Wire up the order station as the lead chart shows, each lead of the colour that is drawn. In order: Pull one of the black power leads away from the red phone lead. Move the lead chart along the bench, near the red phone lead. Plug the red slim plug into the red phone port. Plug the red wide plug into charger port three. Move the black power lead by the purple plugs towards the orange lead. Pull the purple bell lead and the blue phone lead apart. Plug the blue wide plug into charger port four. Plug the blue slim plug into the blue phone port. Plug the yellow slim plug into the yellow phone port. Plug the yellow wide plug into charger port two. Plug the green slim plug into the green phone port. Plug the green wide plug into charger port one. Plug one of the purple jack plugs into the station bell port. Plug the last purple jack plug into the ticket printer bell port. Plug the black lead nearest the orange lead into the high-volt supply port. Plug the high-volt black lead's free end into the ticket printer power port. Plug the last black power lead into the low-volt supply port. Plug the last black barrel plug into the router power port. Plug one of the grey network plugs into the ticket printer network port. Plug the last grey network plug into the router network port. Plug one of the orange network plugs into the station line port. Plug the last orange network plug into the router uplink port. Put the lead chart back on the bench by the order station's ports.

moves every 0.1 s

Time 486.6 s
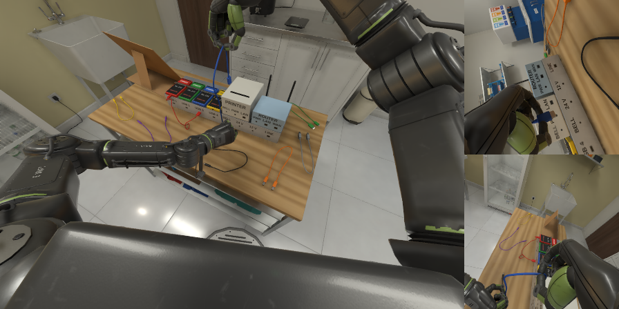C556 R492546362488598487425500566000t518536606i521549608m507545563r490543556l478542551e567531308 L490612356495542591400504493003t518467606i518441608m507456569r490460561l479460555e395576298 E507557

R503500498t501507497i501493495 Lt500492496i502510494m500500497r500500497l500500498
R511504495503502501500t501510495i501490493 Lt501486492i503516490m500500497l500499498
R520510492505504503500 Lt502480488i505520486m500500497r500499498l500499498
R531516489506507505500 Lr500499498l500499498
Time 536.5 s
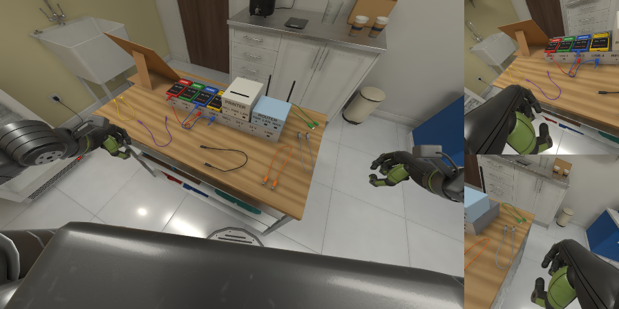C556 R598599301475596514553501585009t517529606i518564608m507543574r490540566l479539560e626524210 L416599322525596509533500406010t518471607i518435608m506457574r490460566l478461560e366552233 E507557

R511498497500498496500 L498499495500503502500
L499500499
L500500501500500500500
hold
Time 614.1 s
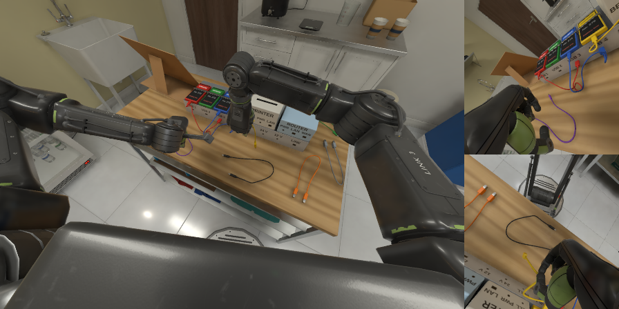C556 R515602352537576553466564431000t518539608i519551609m507545562r490543555l478542550e567555310 L452614346479596520500521402016t517475606i517431608m506456574r490460566l478461559e392541303 E507557

R503492506484524509500m500500501l501500501e488493503 L522506486501524512500e508508507
R503493506484524510500 L526507485502524512500e511513509
R502494506485524511500 L528506485502523512500e513512511
R502495508487524512500 L531506485503523513500e522508516
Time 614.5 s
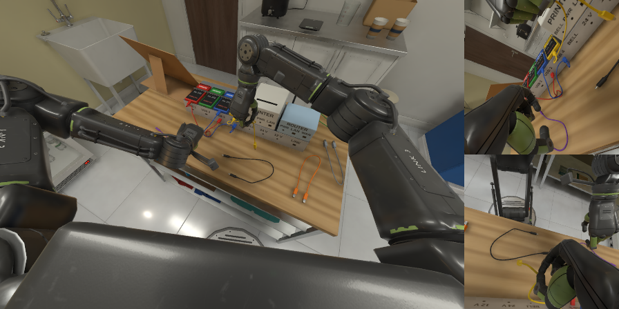C556 R516600354537591518432540438000t518539608i519551609m507545563r490543555l478542551e563554310 L463617341470590532462519410016t517475606i517431608m506456574r490460566l478461559e397545307 E507557

R502496508489524513500 L533506486504523512500e525509517
R501496508490525514500 L535506485505523512500
R501496508491525515500 L537505485506523512500e528510516
R501497507492523514500t501512493 L539505485507523512500e535510516
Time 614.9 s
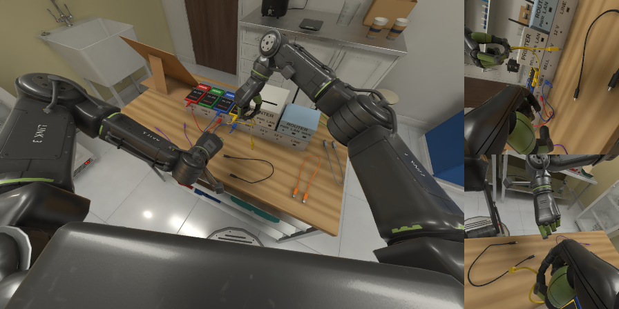C556 R515599357519598493408515464000t518539608i519551609m507545563r490543555l478542551e564557310 L478620336468581550430515430016t517475606i517431608m506456574r490460566l478461559e408549314 E507557

R502497507493520512500 L540505486508522512500e535511515
R501498505495515510500 L539504485509522512500e533515511
R501498503496511507500 L540502485511522511500e536512510
R500498500498506503500 L539502485512521510500e539505510
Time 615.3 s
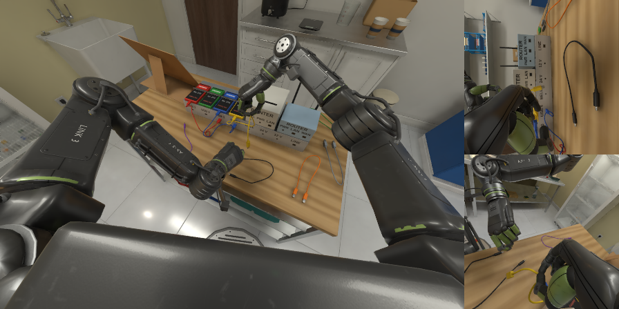C556 R514599359504598482401501484000t518539608i519551609m507545563r490543555l478542551e568560309 L495621330475566571409509459016t517475606i517431608m506456574r490460566l478461559e424555320 E507557

R500498499500502501500 L537501487511521510500e533505506
L532501493510519509500e522507502
L527501501509515508500e517504501
L520501510506509504500e511498501
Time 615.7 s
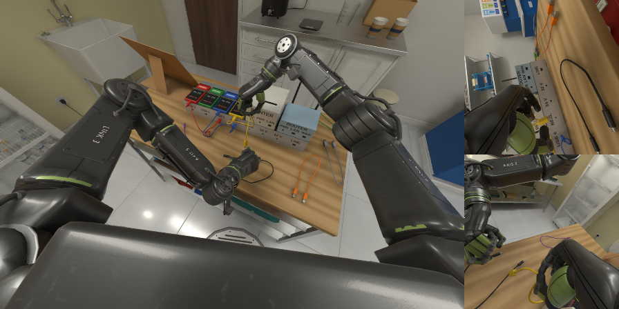C556 R514598359503598483401500485000t518539608i519551609m507545563r490543555l478542551e568560309 L509622330486552584401500484016t517475606i517431608m506456574r490460566l478461559e436557322 E507557

L512501515e504494501
L505499510500501500500e500496500
L501498503e499497500
hold
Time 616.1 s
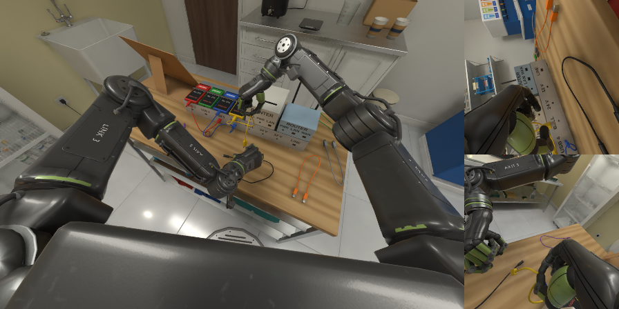C556 R514598359503598483401500484000t518539608i519551609m507545563r490543555l478542551e568561308 L511622334487552585401500485016t517475606i517431608m506456574r490460566l478461559e437555322 E507557

hold
hold
hold
R500499498
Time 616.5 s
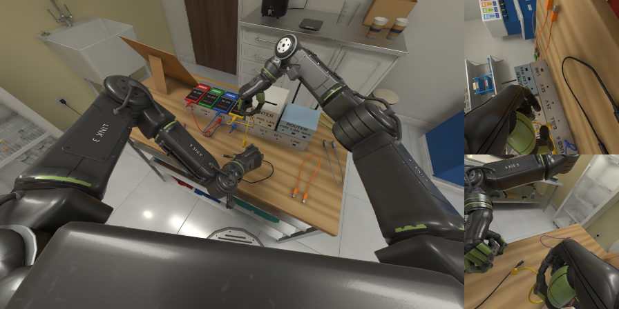C556 R514598359503598483401500484000t518539608i519551609m507545563r490543555l478542551e568561309 L511622334487552585401500485016t517475606i517431608m506456574r490460566l478461559e437555322 E507557

R500499498500501500500 L500499499500499500500
R501498498500504500500 L499498499499498501500
R501498498500507500500 L499498500498498502500
R502498498500509500500 L499497500498498502500
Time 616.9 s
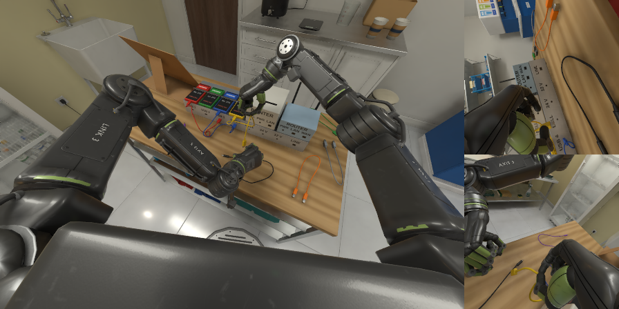C556 R514598359502598483400500492000t518539608i519551609m507545563r490543555l478542551e571561308 L511622334484553583402498483016t517475606i517431608m506456574r490460566l478461559e438555322 E507557

R503498497500510500500 L498497501498497503500
R503497497500512500500 L497497501498496504500
R502497498500512500500 L497496502497495504500
R502497498500512500500 L497496502497495504500
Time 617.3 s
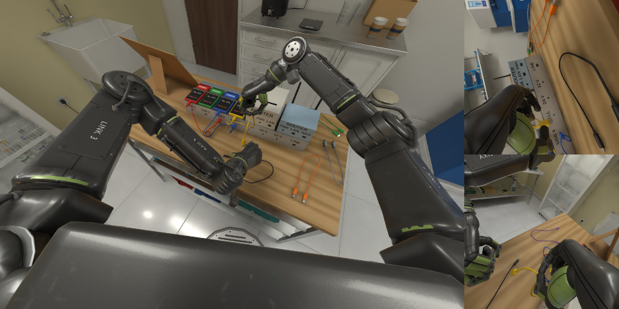C556 R515598358499598483400501509000t518539608i519551609m507545563r490543555l478542551e577564306 L509621335476555580403492477016t517475606i517431608m506456574r490460566l478461559e439553323 E507557

R502498497500512500500 L497496501497495504500
R502498497500511500500 L497496500497496504500
R502498498500508500500 L497496501497496503500
R501498499500506501500 L497497501497496503500
